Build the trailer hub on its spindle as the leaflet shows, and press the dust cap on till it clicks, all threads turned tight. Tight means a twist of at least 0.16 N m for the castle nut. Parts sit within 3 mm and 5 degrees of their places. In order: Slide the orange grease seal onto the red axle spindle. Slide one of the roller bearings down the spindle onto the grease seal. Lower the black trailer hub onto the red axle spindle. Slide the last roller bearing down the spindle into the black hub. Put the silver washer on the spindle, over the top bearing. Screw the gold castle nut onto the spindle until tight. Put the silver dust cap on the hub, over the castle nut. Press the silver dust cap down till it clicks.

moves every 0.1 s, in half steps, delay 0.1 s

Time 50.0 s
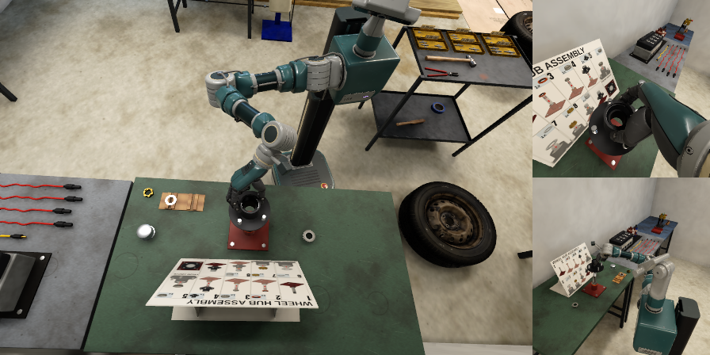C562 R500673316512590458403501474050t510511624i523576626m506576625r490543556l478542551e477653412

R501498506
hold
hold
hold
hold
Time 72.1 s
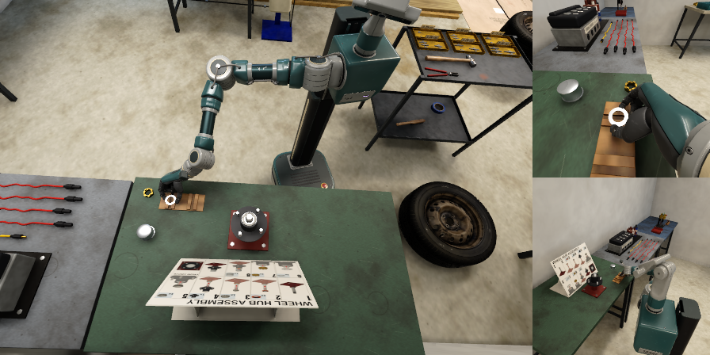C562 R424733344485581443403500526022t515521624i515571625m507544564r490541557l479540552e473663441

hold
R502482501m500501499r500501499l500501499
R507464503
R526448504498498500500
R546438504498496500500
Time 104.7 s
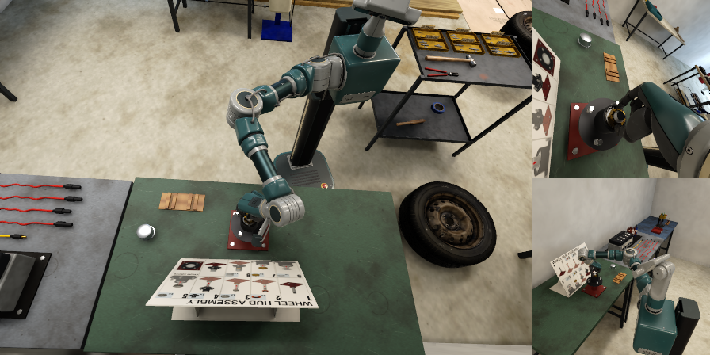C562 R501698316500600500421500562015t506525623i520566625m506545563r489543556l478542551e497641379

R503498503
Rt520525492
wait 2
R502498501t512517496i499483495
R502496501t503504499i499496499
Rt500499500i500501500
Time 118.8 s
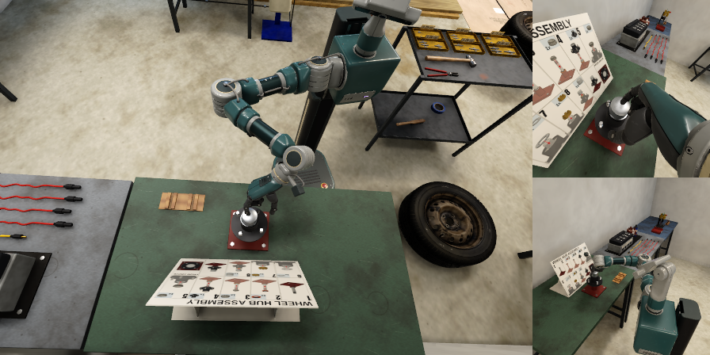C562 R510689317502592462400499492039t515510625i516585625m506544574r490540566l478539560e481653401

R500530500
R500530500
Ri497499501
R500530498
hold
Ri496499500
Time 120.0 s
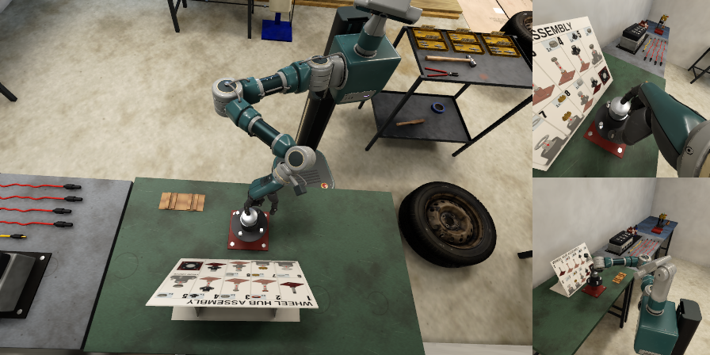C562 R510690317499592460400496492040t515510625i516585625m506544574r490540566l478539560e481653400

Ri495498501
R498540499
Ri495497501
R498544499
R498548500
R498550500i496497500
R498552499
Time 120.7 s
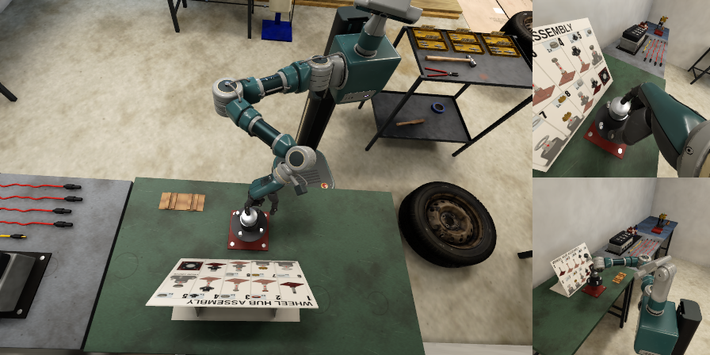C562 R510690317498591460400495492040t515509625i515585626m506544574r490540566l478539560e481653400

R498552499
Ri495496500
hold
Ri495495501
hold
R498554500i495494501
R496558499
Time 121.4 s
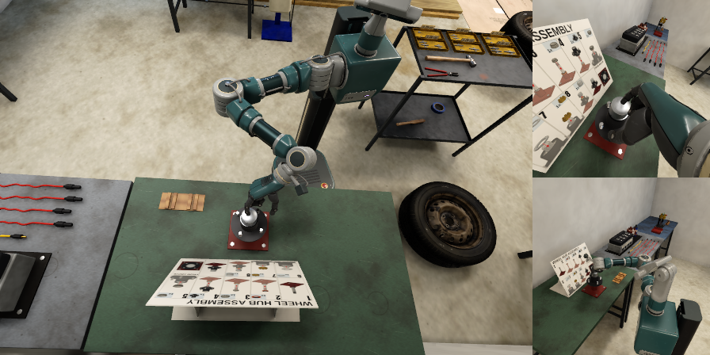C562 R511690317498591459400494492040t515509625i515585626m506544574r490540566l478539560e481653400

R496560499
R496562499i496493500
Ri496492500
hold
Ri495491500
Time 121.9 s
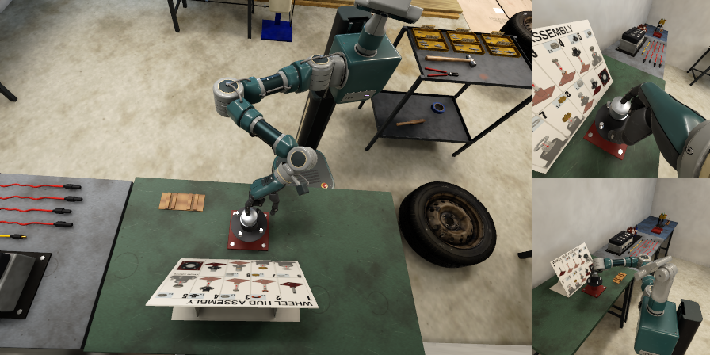C562 R511690317497591459401493492040t515509625i515586625m506544574r490540566l478539560e481653400

R496562499
R496560499i495490500
R496552499
R496540499
R496530499i495489500
R496522501i496490500
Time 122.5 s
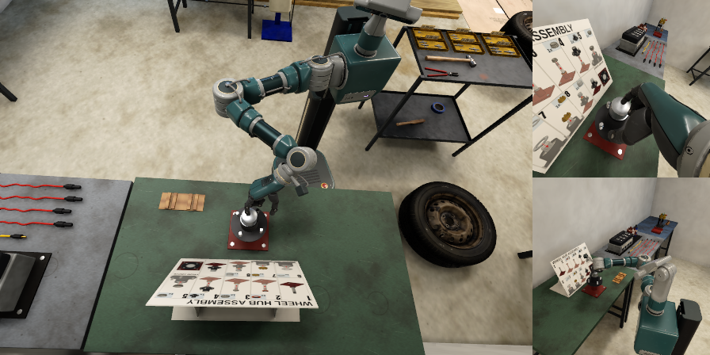C562 R510689317498592460400494492039t515509625i514584625m506544574r490540566l478539560e481653400

R501516504
R505508503i499495500
R507506504i499497500
R510506506i499497500
R510508508i499497500
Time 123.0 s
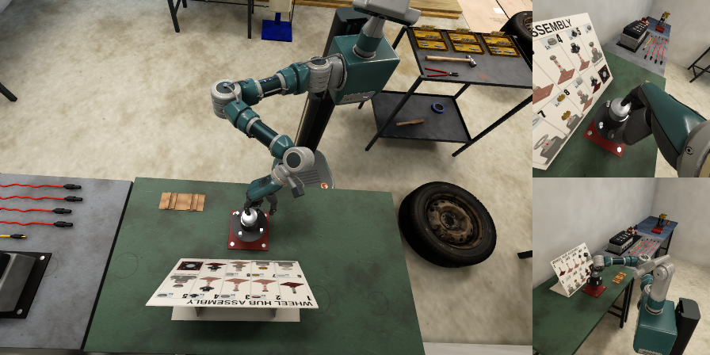C562 R510690317502593463400499492038t515510625i513582626m506544574r490540566l478539560e481653400

R510508508i500497500
hold
Ri500496499
Ri500495499
Ri501495499
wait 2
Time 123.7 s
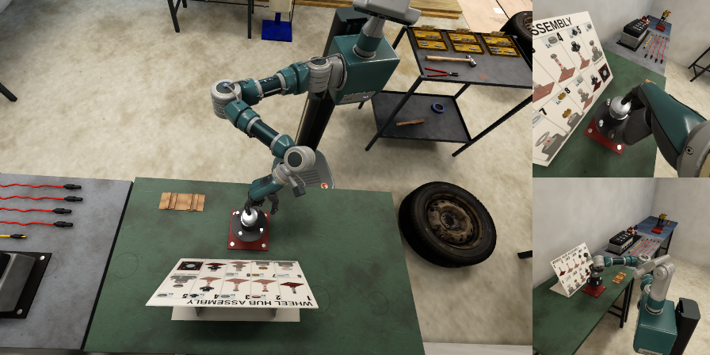C562 R511690317502593463400499492039t515510625i514584625m506544574r490540566l478539560e481653400

R503488503t500494500i500502501
R503468505t500488500i500509501
R504440509493500497500i500513501
R506422517487500497500
R511418530479500497500
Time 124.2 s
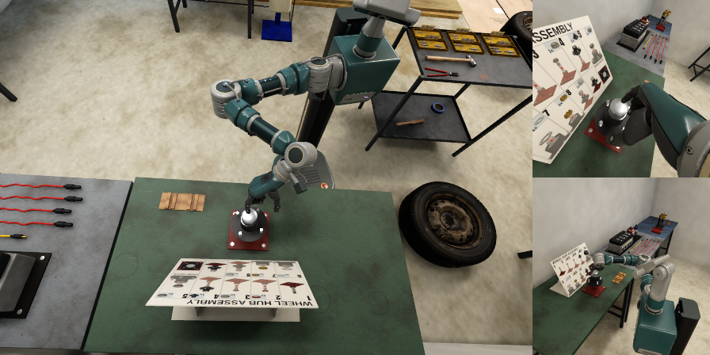C562 R512681318504592460400501492055t515499625i515593626m506544574r490540566l478539560e481652401

R515428540475500498500
R513446538481500498500
R511464528489500498500
R508482515494500499500
hold
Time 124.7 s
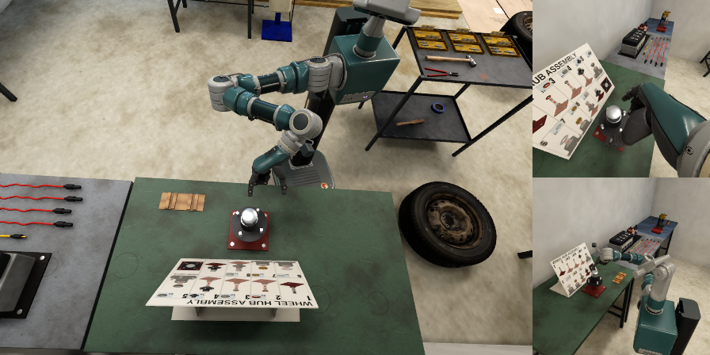C562 R514666326506584446400501492057t515497625i515595626m506544574r490540566l478539560e479652406

hold
hold
hold
hold
hold
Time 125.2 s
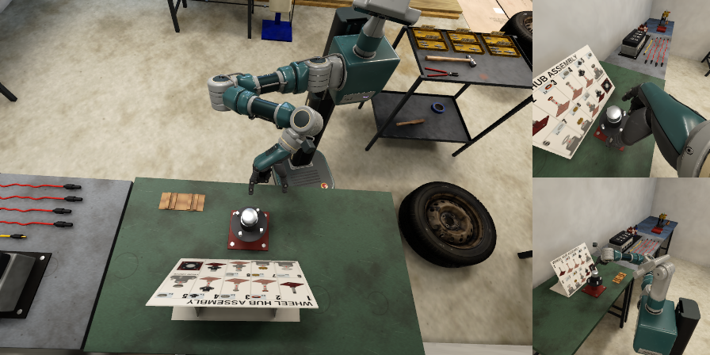C562 R514666325506584446400501491057t515497625i515595626m506544574r490540566l478539560e479652406

R502500501
hold
hold
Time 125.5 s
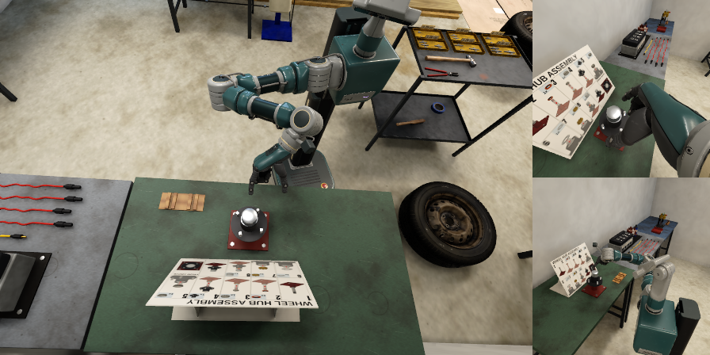C562 R514666325506584446400501491057t515497625i515595626m506544574r490540566l478539560e479652406

R503500503
hold
hold
hold
hold
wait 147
done
